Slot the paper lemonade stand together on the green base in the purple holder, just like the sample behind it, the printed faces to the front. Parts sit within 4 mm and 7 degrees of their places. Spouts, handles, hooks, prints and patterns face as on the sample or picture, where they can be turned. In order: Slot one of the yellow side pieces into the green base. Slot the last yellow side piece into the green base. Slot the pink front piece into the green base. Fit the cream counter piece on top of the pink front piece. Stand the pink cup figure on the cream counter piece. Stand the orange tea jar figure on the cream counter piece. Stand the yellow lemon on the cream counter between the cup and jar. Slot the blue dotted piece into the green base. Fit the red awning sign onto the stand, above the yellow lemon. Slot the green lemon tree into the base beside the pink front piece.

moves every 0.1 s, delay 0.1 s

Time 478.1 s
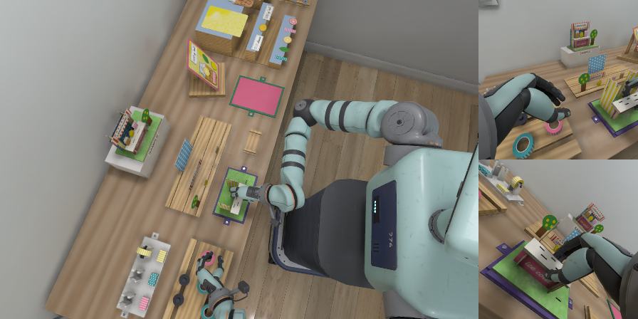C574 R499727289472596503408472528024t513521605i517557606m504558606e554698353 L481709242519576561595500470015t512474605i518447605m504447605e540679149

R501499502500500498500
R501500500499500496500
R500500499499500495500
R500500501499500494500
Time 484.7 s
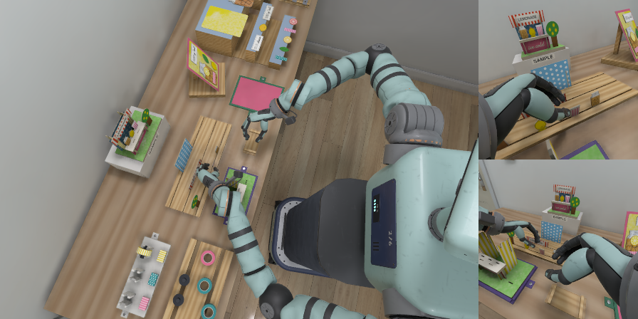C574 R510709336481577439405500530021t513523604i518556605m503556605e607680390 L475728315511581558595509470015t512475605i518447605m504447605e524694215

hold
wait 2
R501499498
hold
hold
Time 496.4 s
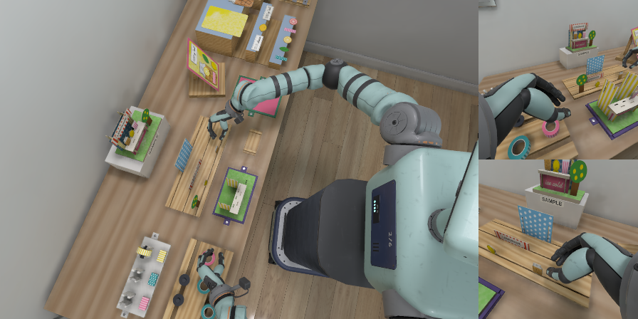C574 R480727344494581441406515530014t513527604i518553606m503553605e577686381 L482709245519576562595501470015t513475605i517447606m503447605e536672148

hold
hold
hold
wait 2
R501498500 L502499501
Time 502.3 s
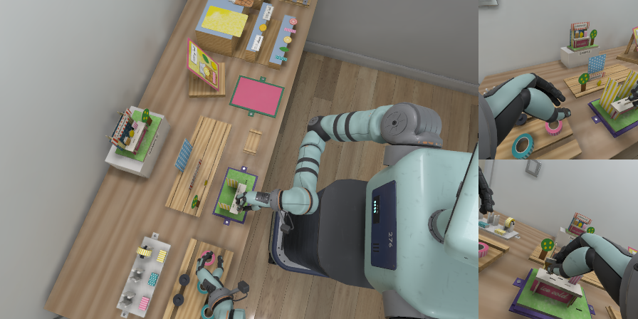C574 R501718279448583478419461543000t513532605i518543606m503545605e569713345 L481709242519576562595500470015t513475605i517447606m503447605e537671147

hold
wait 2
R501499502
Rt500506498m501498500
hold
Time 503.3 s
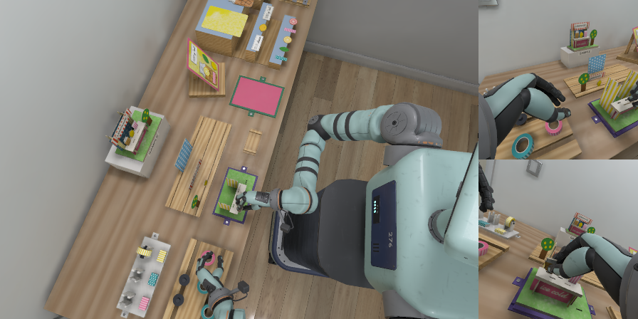C574 R500719280448583479419460542000t513532605i518542606m504545606e569712346 L481709242519576562595500470015t513475605i517447606m503447605e537671147

R500503501502497502500
R501502501501498501500
hold
hold
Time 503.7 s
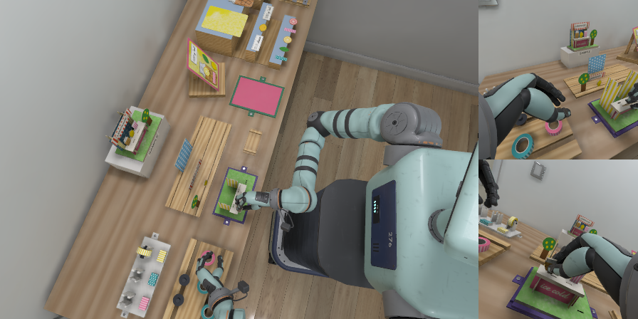C574 R500720280447582479418457538000t513532605i518542606m504545606e569711349 L481709242519576562595500470015t513475605i517447606m503447605e537671147

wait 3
R501498500
hold
hold
R500499500500501501500
R498499501501502502500
R497498501502502503500
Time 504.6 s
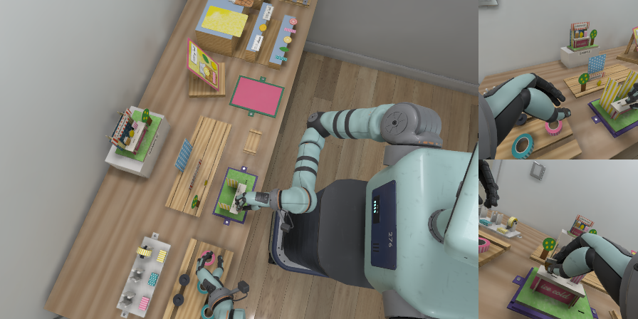C574 R500720280446582479419457539000t513532605i518542606m504545606e569711348 L481709242519576562595500470015t513475605i517447606m503447605e537671147

R496498502503503504500
R496500502502503503500
R498501501501502502500
hold
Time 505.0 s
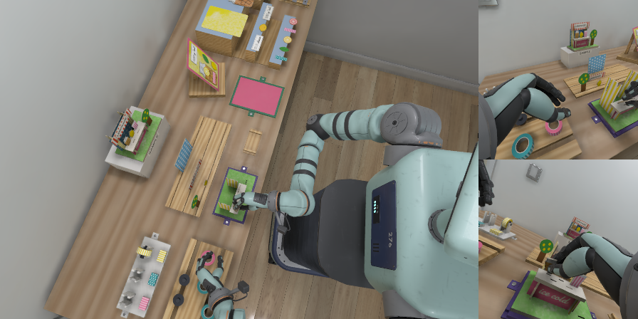C574 R498721280442580484422452540000t513532605i518542606m504545606e568712347 L481709242519576562595500470015t513475605i517447606m503447605e537671147

R503500500
R504501499
R503500500500500499500
R500498501498500494500e496499498
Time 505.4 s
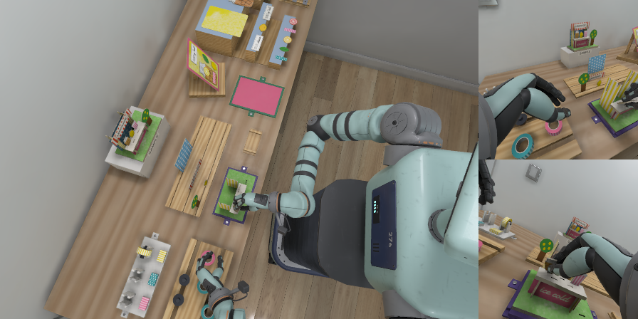C574 R498721280442580485423451541000t513532605i518542606m504545606e569712346 L481709242519576562595500470015t513475605i517447606m503447605e537671147

R497496502496500488500
R495496502495500485500
R495496502495500485500
R495496503494499486500e494498494
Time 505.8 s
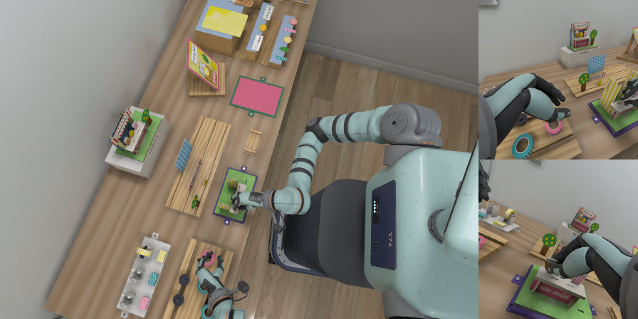C574 R497721280457588480415469543000t513532605i518542606m504545606e568712344 L481709242519576562595500470015t513475605i517447606m503447605e537671147

R495497504493499486500e494497498
R496498504491499487500t502506498e495498498
R497499504490499489500e497498500
R498499504491500493500
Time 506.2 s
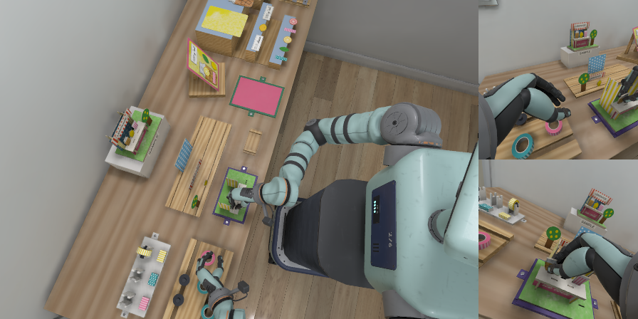C574 R495721281476592468410492544000t513532605i518542606m504544606e566712342 L481709242519576562595500470015t513475605i517447606m503447605e537671147

R499499504492500497500
R501500505492500501500
R502501505492500503500
R502502504492500504500
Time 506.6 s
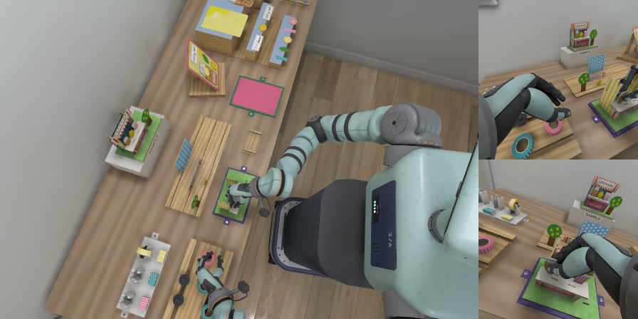C574 R495721282480588458410501544000t513532605i518542606m504544606e567712345 L481709242519576562595500470015t513475605i517447606m503447605e537671147

R502502504492500504500
R501501503495500503500
hold
hold
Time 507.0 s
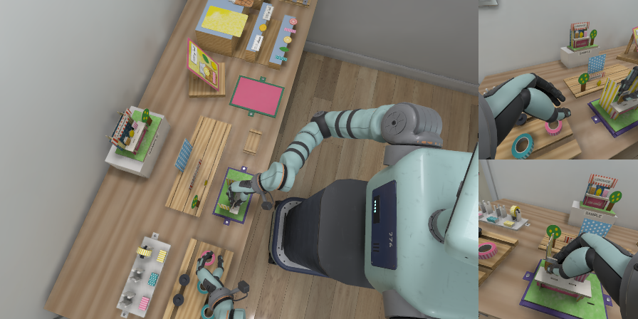C574 R495721283476582449410501544000t514532605i518542606m504544606e572712349 L481709243519576562595500470015t513475605i517447606m503447605e537671147

hold
hold
hold
hold
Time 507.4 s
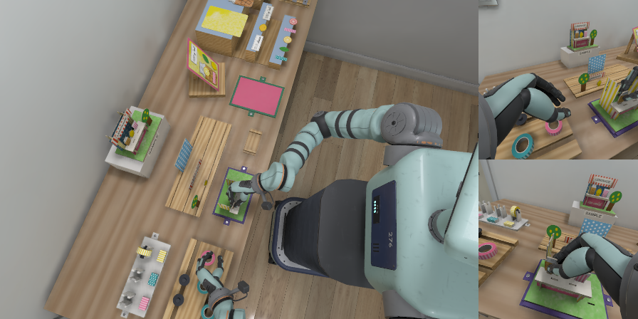C574 R495721283475582449410500544000t514532605i518542606m504544606e572712349 L481709242519576562595500470015t513475605i517447606m503447605e537671147

hold
R501495501
R501491500
R503492499502500503500
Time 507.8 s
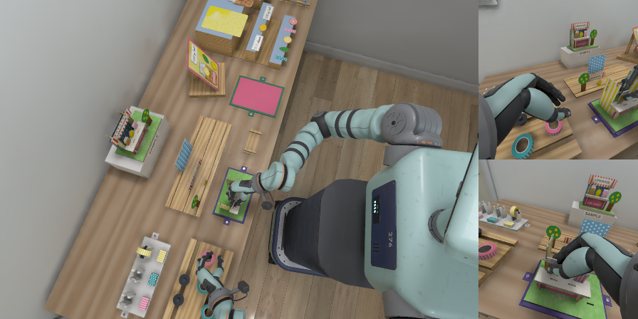C574 R495721283476582449410500544000t514532605i518542606m504544606e572712349 L481709242519576562595500470015t513475605i517447606m503447605e537671147

R505494498505501506500
R506497497508502508500e500502496
R507499495510502509500e501502495
R508499495511502510500e503503494
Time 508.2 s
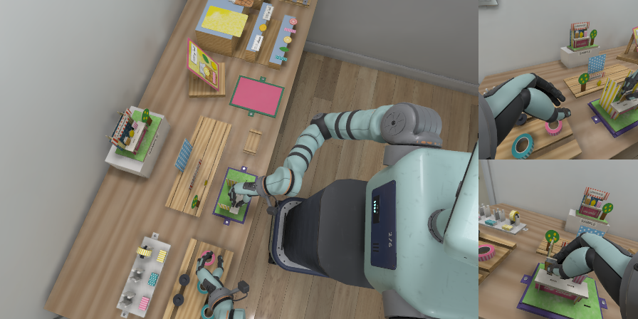C574 R496719283469584455411491545000t514532605i518542606m504544606e572713348 L481709242519576562595500470015t513475605i517447606m503447605e537671147

R509500495511502510500e503504495
R508501496510502510500
R508500496510502510500
R508500496510502510500
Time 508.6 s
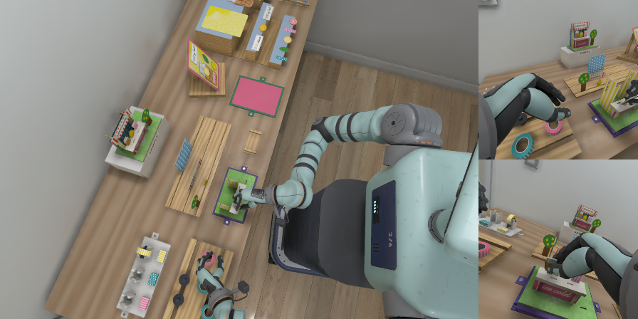C574 R499719281453584472416467544000t514532605i518542606m504544606e573715345 L481709242519576562595500470015t513475605i517447606m503447605e537671147

R507500496509502509500
R506499497507501507500
R504499498505501505500
Rt500507498i500497499
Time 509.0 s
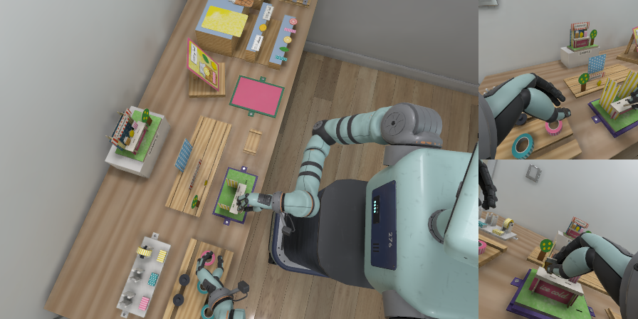C574 R501719279442580484422452541000t514532605i518542606m504544606e574716343 L481709242519576562595500470015t513475605i517447606m503447605e537671147

hold
R501499501
hold
hold
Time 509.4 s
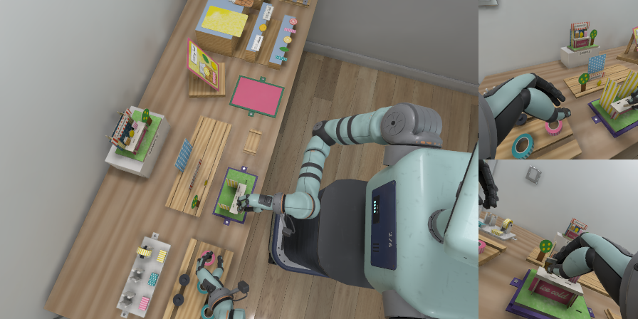C574 R501720279441579485423451541000t513532605i518542606m504544606e574716343 L481709242519576562595500470015t513475605i517447606m503447605e537671147

hold
R497500502502499501500
R493501503503498501500
R492502504504498501500e490492508
R493502503504498502500
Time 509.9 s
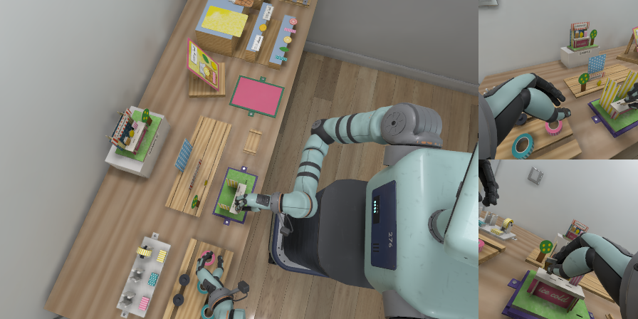C574 R499720280441579487423449538000t513532605i518542606m504544606e573715344 L481709242519576562595500470015t513475605i517447606m503447605e537671147

R498502501
R503501500
R504500500
R503499500500500499500
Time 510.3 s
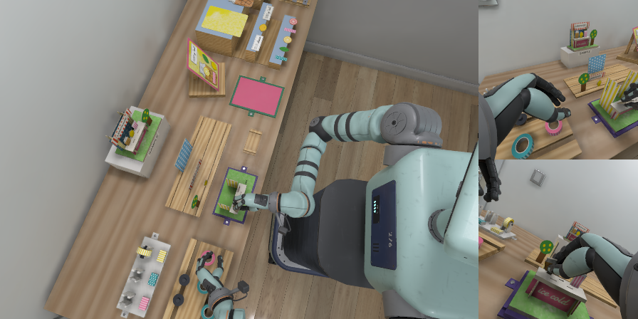C574 R498722280440579488423446535000t513532605i518542606m504544606e571713345 L481709242519576562595500470015t513475605i517447606m503447605e537671147

R500498501498500493500
R497497502496500488500
R495496502495500486500
R495496502494500485500e493500492
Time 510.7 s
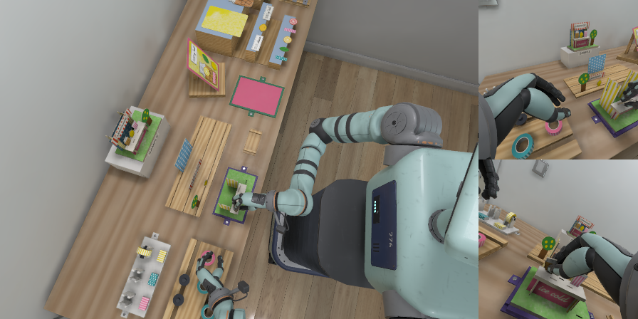C574 R498722280448584486418455536000t513532605i518542606m504544606e571714344 L481709242519576562595500470015t513475605i517447606m503447605e537671147

R496497502494499485500e493499493
R496497503493499486500e495499493
R496497504491500488500e496499496
R496498504490500489500
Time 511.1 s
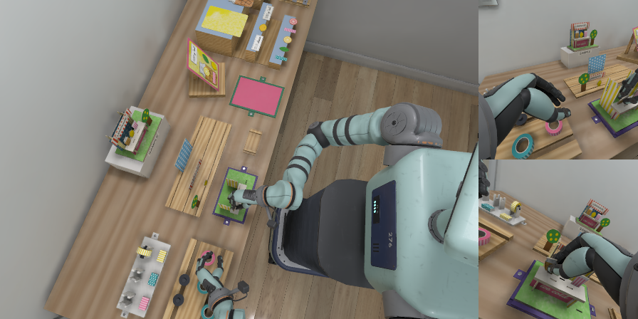C574 R495721281470592475410481539000t513532605i518542606m504544606e569714341 L481709242519576562595500470015t513475605i517447606m503447605e537671147

R497499504491500493500
R499500504492500497500
R501500505492500500500
R502500505492500503500
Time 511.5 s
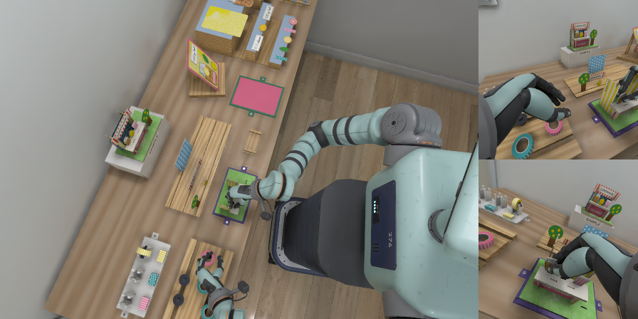C574 R494721282479591464409495540000t513532605i518542606m504544606e569714341 L481709242519576562595500470015t513475605i517447606m503447605e537671147

R503501505492500505500
R503501504492500505500
R502501503495500502500
R501499501498500501500
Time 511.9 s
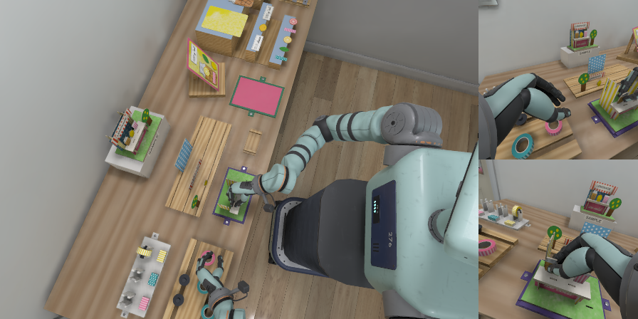C574 R495722283474584452409495541000t513532605i518542606m504544606e574715346 L481709243519576562595500470015t513475605i517447606m503447605e537671147

hold
hold
hold
hold
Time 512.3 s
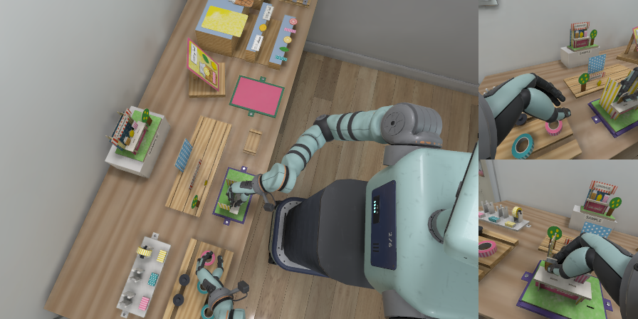C574 R495722283473583452409495541000t513532605i518542606m504544606e575715347 L481709242519576562595500470015t513475605i517447606m503447605e537671147

R501499501
hold
R501500501499500500500
hold
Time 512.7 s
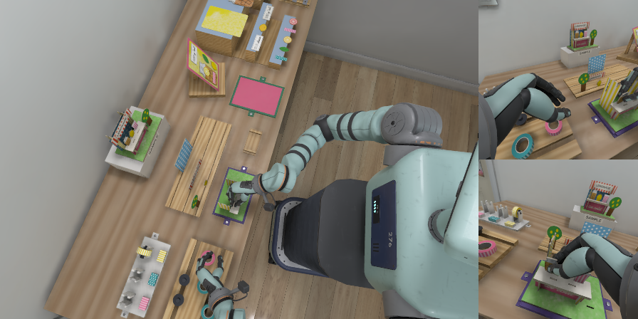C574 R495722283473583451409495541000t513532605i518542606m504544606e575715347 L481709242519576562595500470015t513475605i517447606m503447605e537671147

hold
hold
R501499500
hold
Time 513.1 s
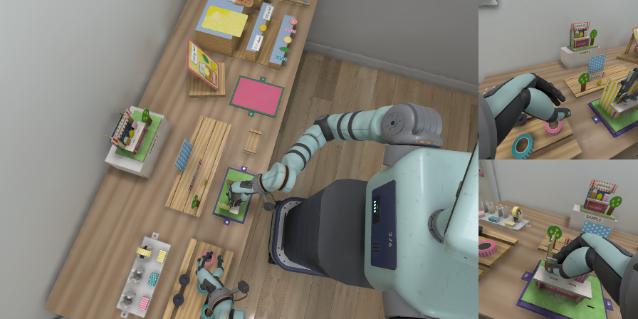C574 R495722283473583451409495541000t513532605i518542606m504544606e575715347 L481709242519576562595500470015t513475605i517447606m503447605e537671147

R501499501499500500500t501505499i499498499
Rt500502500i500499500m500499500
Rt500499500i500501500m500501500
Ri500502501m500502500
Rt500499500i500503501m500503500
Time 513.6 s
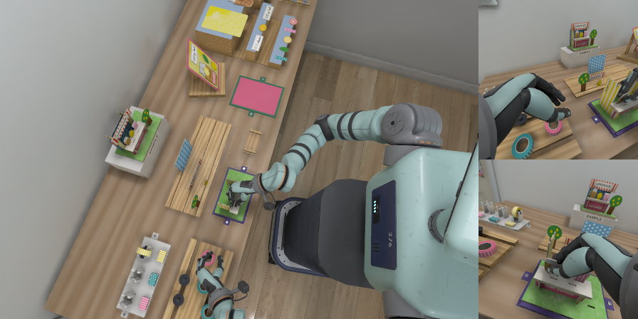C574 R495723283473583450409496541000t513531605i518542605m504544606e575715348 L481709242519576562595500470015t513475605i517447606m503447605e537671147

Rt500498500i500504501m500503500
Rt500495500i500507500m500506500
Rt500494499i500512500m500507499
Rt500497499m500505499
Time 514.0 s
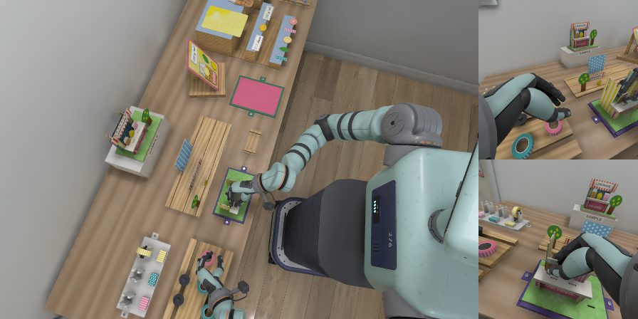C574 R495723283473583450409496541004t513529605i518545606m504547606e575715348 L481709242519576562595500470015t513475605i517447606m503447605e537671147

Ri500505499
Ri500500499
hold
hold
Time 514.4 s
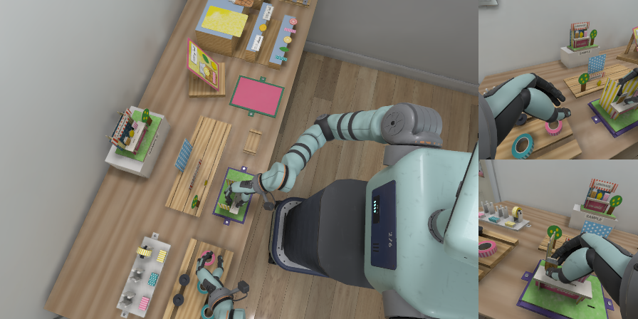C574 R495723283473583450409496541015t513525604i518554605m504553605e575715348 L481709242519576562595500470015t513475605i517447606m503447605e537671147

hold
R502493502 L500497507499500500500
R503486505 L499495515497500500500
R503478508e494495506 L497493529495500501500
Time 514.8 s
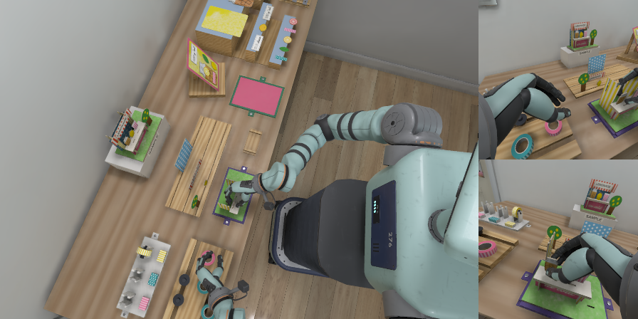C574 R495722284473583450409496541015t513525604i518554605m504553605e575715348 L481709244519577561595500470015t513475605i517447606m503447605e536672148

R501471511499499500500 L496492541492500502500
R498465516498498500500 L495493549489500502500
R496463522497497500500 L495495554487501502500
R501471534496495500500 L495497555486501503500
